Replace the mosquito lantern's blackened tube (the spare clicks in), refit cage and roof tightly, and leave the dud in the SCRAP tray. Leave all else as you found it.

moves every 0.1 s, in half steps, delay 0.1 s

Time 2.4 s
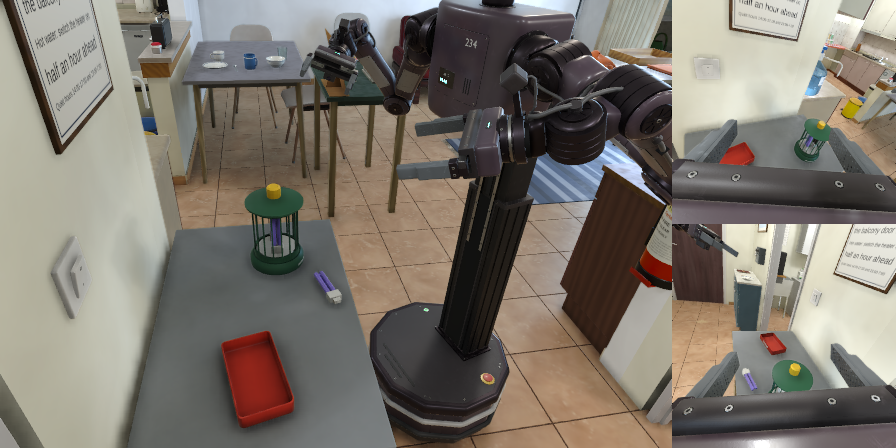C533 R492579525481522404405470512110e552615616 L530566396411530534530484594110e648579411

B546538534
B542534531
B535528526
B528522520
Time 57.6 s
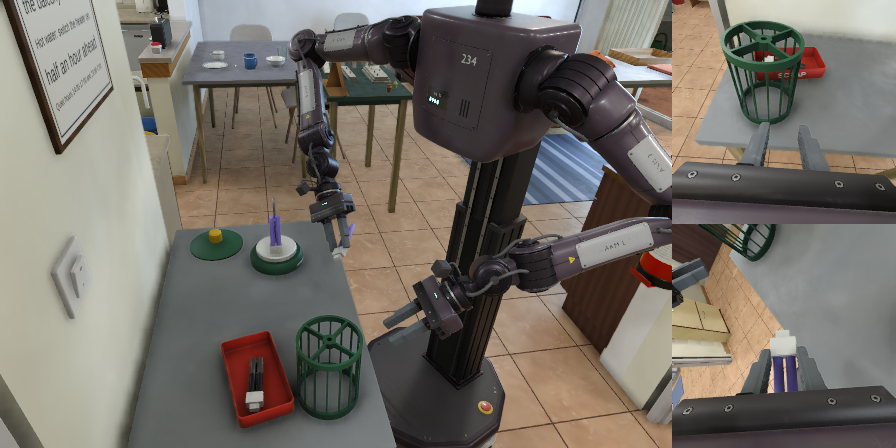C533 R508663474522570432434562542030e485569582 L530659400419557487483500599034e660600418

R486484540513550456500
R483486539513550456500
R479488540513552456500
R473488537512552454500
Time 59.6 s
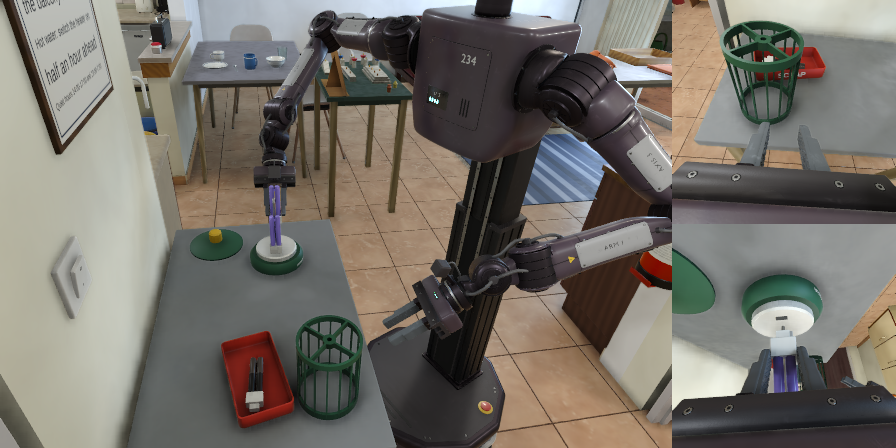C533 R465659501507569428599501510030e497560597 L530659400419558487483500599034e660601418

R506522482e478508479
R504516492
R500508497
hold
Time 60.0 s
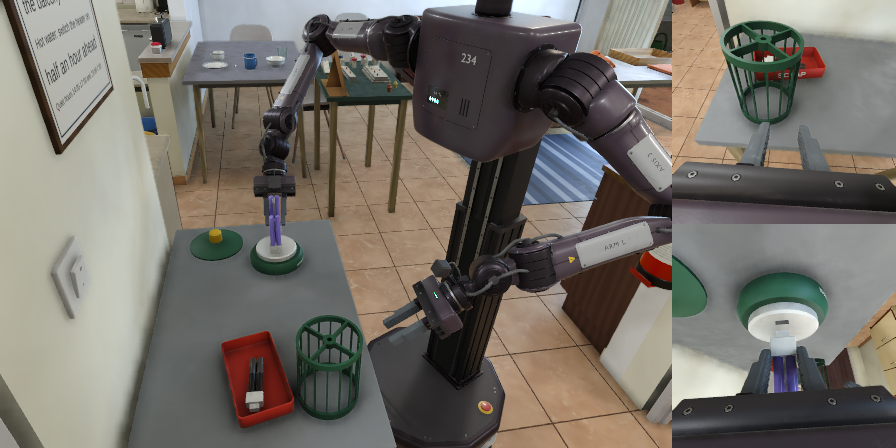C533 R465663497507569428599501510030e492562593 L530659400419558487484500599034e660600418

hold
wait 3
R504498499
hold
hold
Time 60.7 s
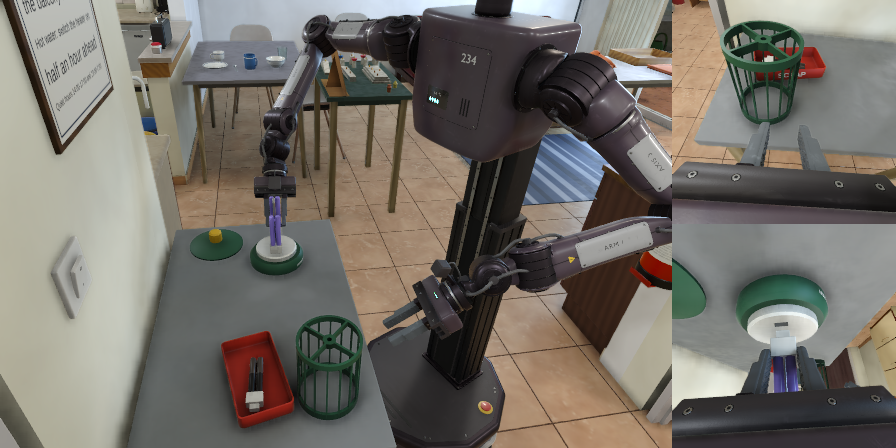C533 R465664497507569428599501510030e492562593 L530659400419557487483500599034e660600418

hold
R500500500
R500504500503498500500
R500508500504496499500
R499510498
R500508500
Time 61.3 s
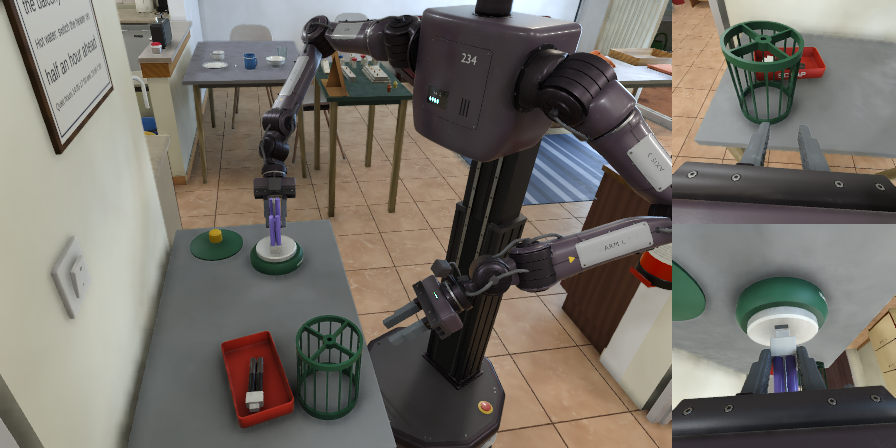C533 R465665497508571430599500512030e492563592 L530659400419557487483500599034e660600418

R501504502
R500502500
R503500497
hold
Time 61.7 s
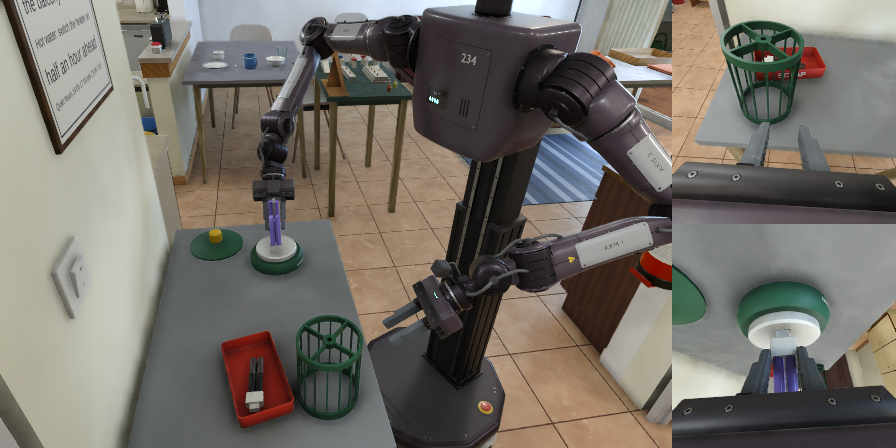C533 R465666497508571430599500512030e491563591 L530659400419557487483500599034e660600418

R506500501
hold
R501500504
R498500504
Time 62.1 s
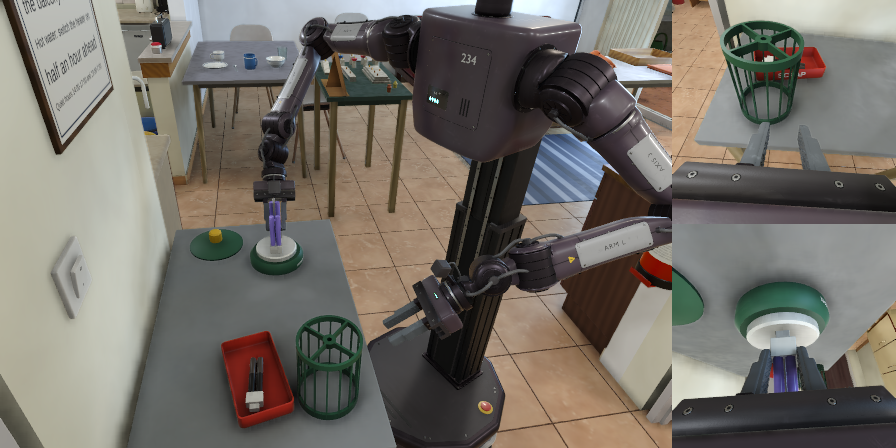C533 R465667497508571430599500512030e491563591 L530659400419557487483500599034e660600418

R498500501
R499500498
R502500496
R505500496
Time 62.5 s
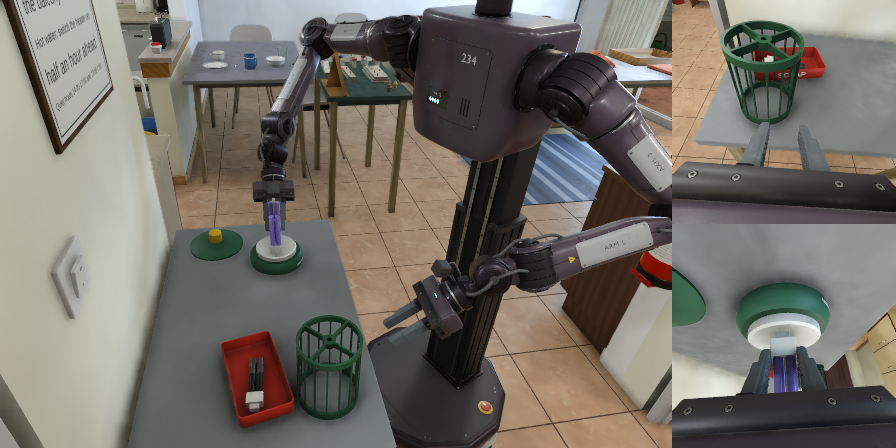C533 R465667497509571430599500512030e490564590 L530659400419557487483500599034e660600418

R504504499
R503506503
hold
hold
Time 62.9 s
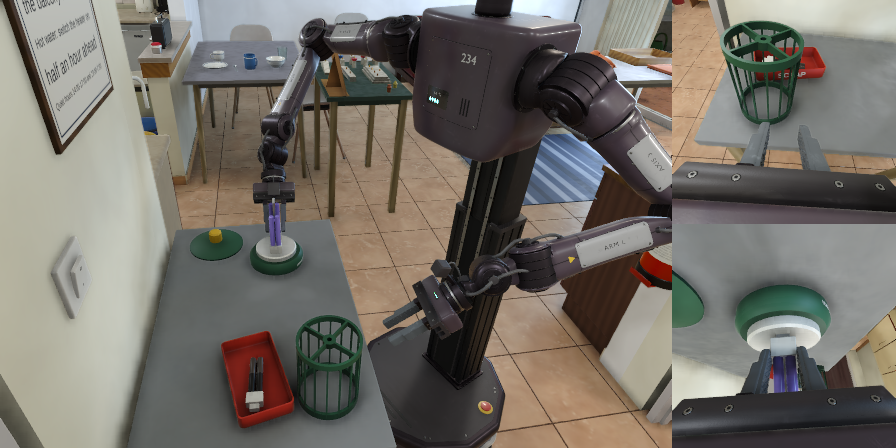C533 R465668497508571430599500512030e490564590 L530659400419557487483500599034e660600418

R503500500
R503502500
R502506499
R502510499
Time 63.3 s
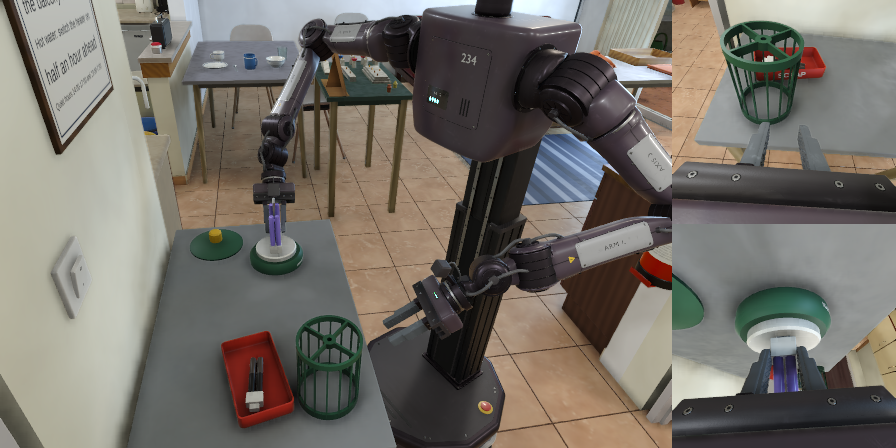C533 R465669497508571430599500512030e490564590 L530659400419557487483500599034e660600418

R503512500
R503516500
R503520500
R503522500
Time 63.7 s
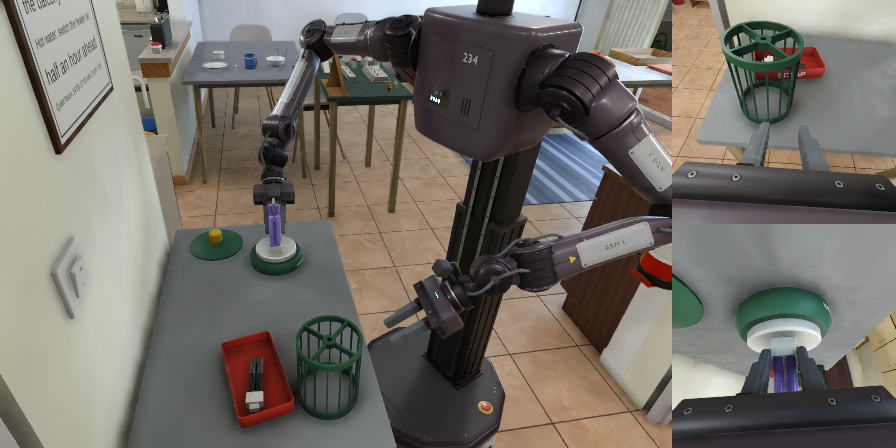C533 R465669496508569428599501512030e490565589 L531659400419557487484500599034e660600418

hold
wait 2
R504526502
R504528502
R504530502
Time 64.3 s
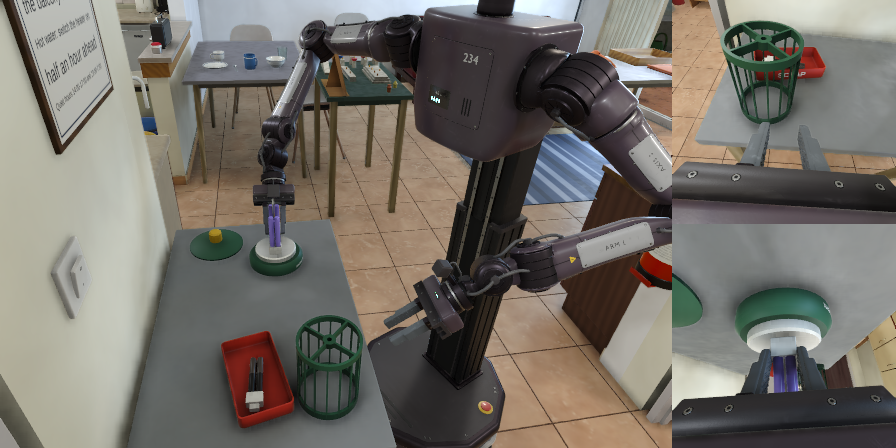C533 R465669496508569428599501512030e489565589 L531659400419557487483500599034e660600418

R504532502
hold
R505532506
hold
hold
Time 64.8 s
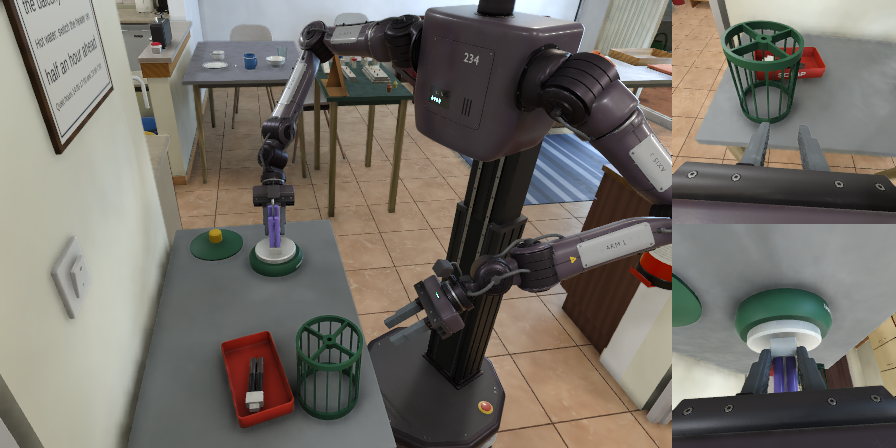C533 R465669495508568428599501512030e489566588 L531659400419557487483500599034e660600418

R505530506
R505524509
R505518509
R506510511
R504502512
R504498512
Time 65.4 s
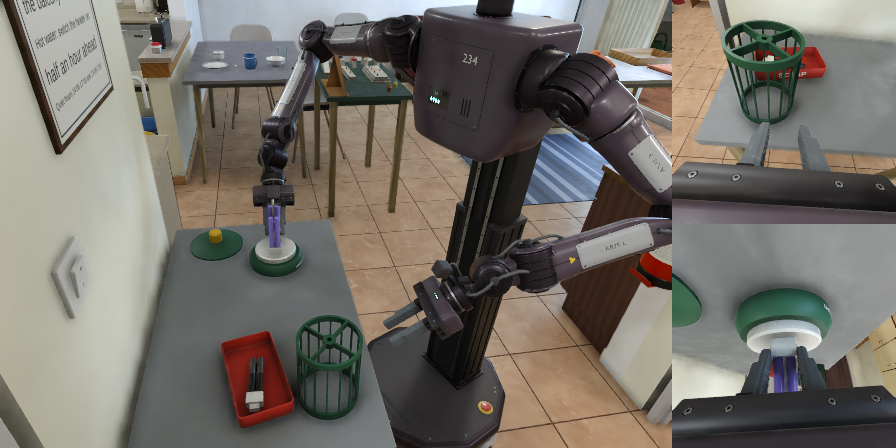C533 R465669495508569428599501512030e490565589 L530660400419558487483500599034e660601418

R503494507
hold
hold
hold
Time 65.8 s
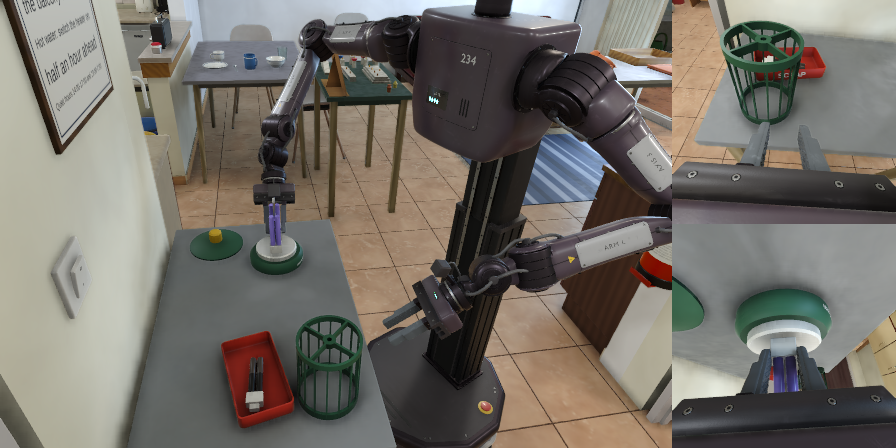C533 R465669497508571430599500512030e490564590 L530659400419558487483500599034e660600418

R503498500500500500500
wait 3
R503498500500500500512
hold
hold
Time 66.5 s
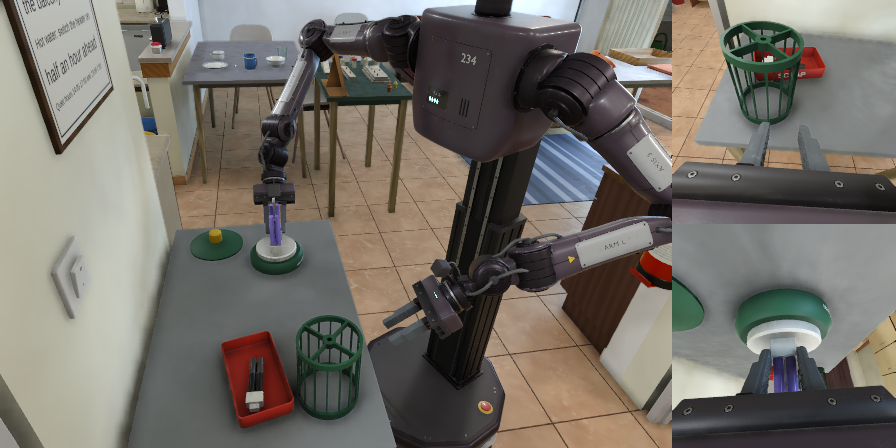C533 R465669497508571430599501512030e490565590 L530659400419557487483500599034e660600418

hold
hold
R501492507
R500484513
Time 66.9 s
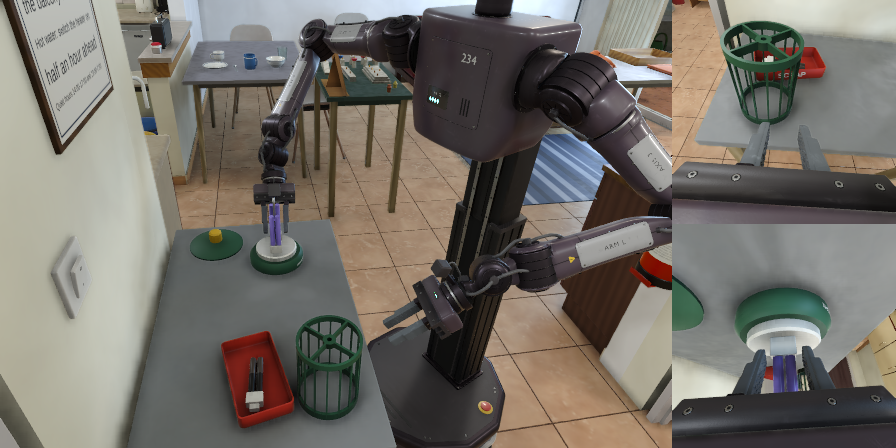C533 R465669497508571430599500512042e490564590 L530659400419557487483500599034e660600418

R500474523
R499466531501498502508
R492464535508496504500
R487470528516494507500
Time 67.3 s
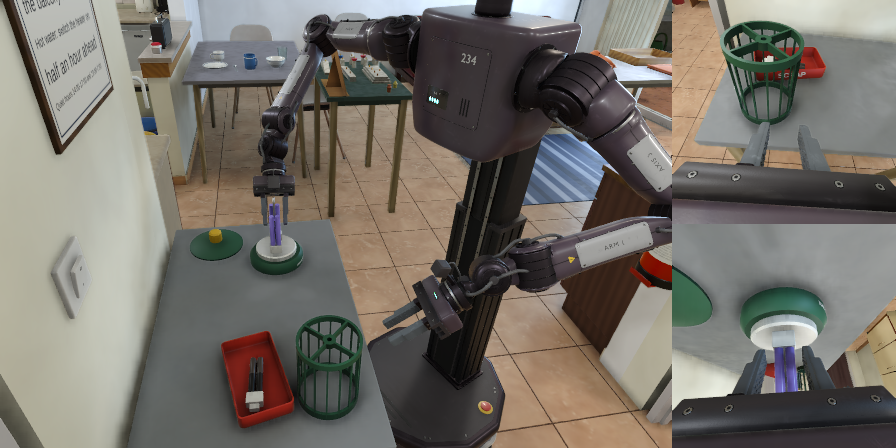C533 R464663503508572431599501513042e495560595 L530659400419557487483500599034e660600418

R475484517526492510500
R462494507537488514500
R446504500543484515500
R431510497545482515500
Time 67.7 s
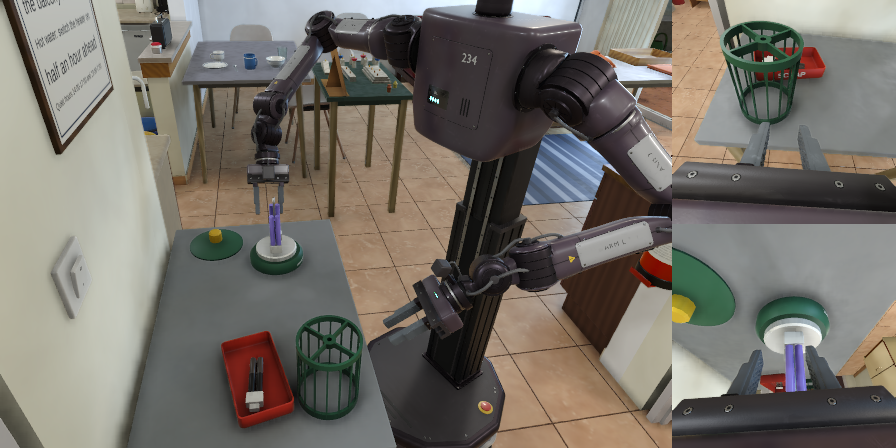C533 R459660506506584446598505519050e493560594 L530659400419557487483500599034e660600418

R415516496546482512500
R405520494544482511500e429504383
R400522493542482510500
R400522493538484508500
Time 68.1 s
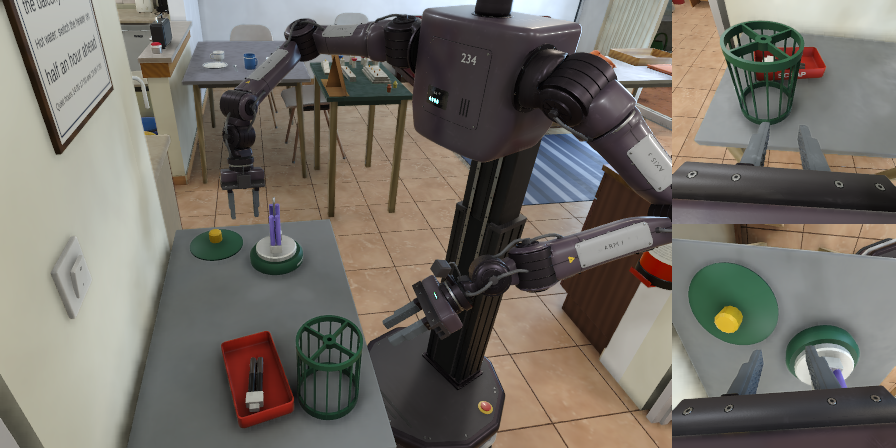C533 R438664505503598480593504536050e476562567 L530659400419558487483500599034e660600418

R423520493529488505500
R448512493519492505500
R473506499511496504500
hold
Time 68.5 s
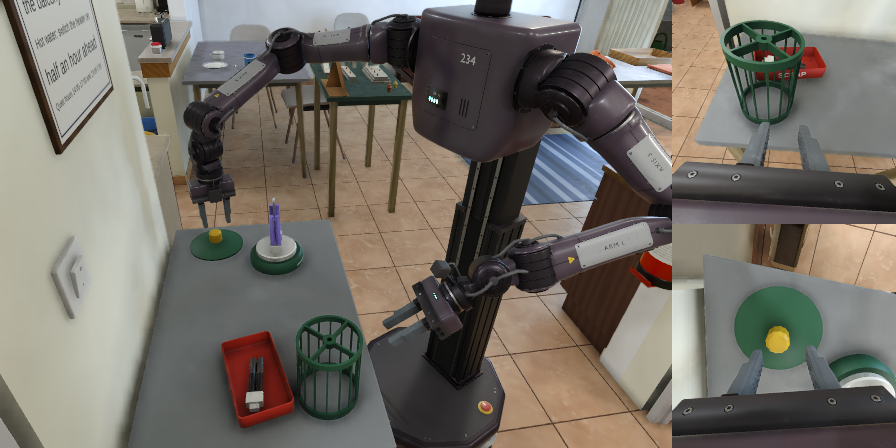C533 R422668503501600499590500544050e471564548 L530660400419558487483500599034e661600418

hold
hold
L498500488
L497500477
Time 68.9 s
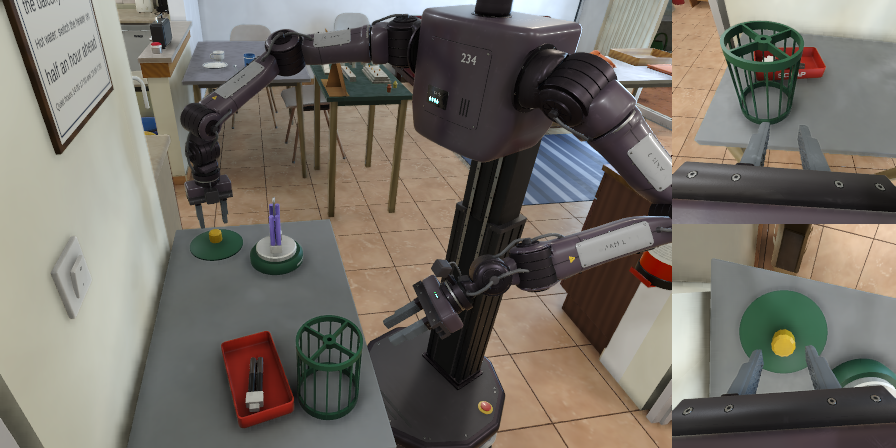C533 R422668504500600500590500544050e471564548 L530659400419557487484500599034e660600418

L496498467
L496498463
L496498467
L497498474
